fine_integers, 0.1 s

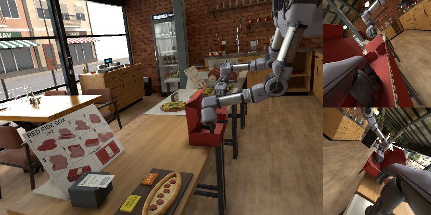R 407 -307 896, 9 25 -96, 15 95 26, 67, tips 15 4 125, 24 87 125, 5 86 125, -11 40 66, -27 37 60. L 437 67 814, 6 -30 -95, -19 93 -31, 0, tips 22 -44 80, 21 -50 125, 5 -44 75, -11 -40 66, -27 -37 59. Base. Camera 255 1302 1339, 34 -90 -27, -94 -32 -11
40706,-30694,89562,2450,30356,3948,6749,1526,419,12453,2417,8728,12544,500,8608,12534,-1128,3982,6619,-2700,3744,6007,43692,6672,81374,-3134,30547,-4805,0,2150,-4365,8038,2063,-4987,12534,500,-4357,7456,-1133,-4035,6615,-2702,-3748,5931,0,0,0

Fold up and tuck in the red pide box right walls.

40915,-30237,89509,2019,29960,5278,5301,1526,1219,12453,2317,7628,12544,500,8108,12534,-1115,3988,6649,-2690,3731,5940,42931,6428,79865,-3161,30601,-4575,0,2149,-4375,8004,2168,-5843,12752,500,-4356,7447,-1125,-4038,6588,-2697,-3749,5923,-2,-6,-1
